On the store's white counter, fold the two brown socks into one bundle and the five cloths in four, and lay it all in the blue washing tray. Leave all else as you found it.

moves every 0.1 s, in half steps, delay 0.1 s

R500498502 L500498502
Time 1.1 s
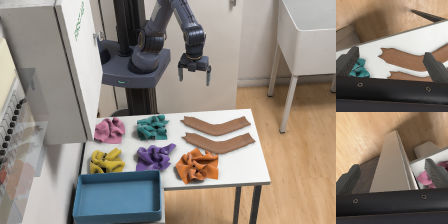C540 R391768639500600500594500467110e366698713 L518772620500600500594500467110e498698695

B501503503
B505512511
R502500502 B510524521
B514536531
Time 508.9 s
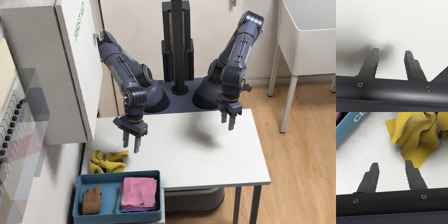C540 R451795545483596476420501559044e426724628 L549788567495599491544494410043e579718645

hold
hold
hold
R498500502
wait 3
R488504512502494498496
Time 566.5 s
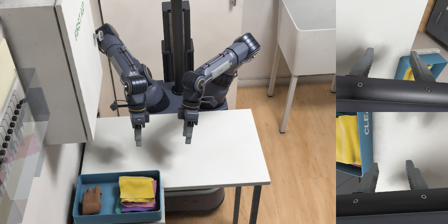C540 R460785545497593462483537591053e428719637 L508782544486593465511466406065e572728621

R514484563510506496500 L558484564512502494500
R514482563510506496510 L556484564510502494510e534484547
R514478565512506496500 L558482568510502492500
R514476566512506498510 L560482572510502492510
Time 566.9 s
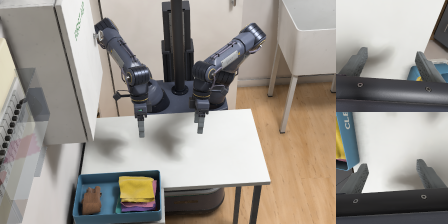C540 R463782558498595469488530595085e427717645 L520778557490596472508473404085e579723632

R514474572512506496500 L563480578510502492500
R515470577512506496509 L565480584510502490509
R516468575512506496500 L561480582510502490500
R514470568512506496506 L557480578508502492506
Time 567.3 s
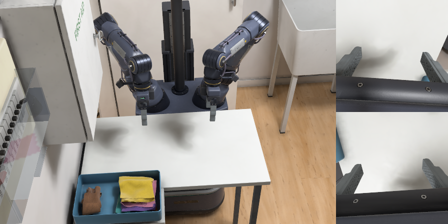C540 R466776573499597478493522597104e426716653 L534774574495598479505480402104e584719648

R510474558510504496500 L552484568508502492500
R508478548508504498500 L542486555506500494500
R505488528 L523492531504500496500
L508496512
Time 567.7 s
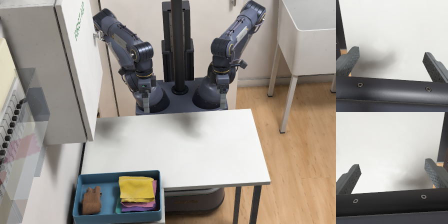C540 R468771586500599485497515599110e424715660 L544771588500599484503484401110e583716665

R500500502502500500500
hold
hold
hold
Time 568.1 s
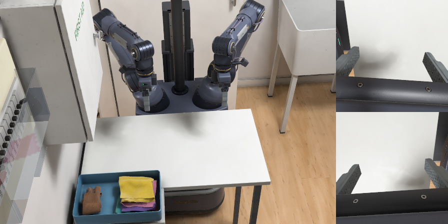C540 R468770587500599486497514599110e424715660 L546771589501599486503485401110e583716666

hold
hold
hold
hold
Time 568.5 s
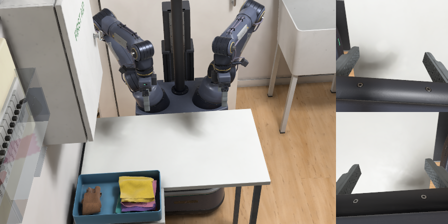C540 R468770587500599486497514599110e424715660 L545771589501599485503485401110e583716666

hold
hold
hold
hold
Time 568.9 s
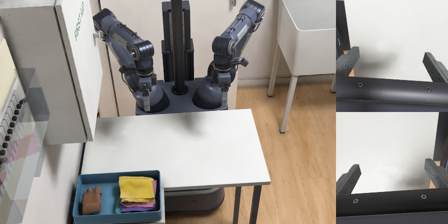C540 R468770587500599486497514599110e424715660 L545771589501599485503485401110e583716666

done
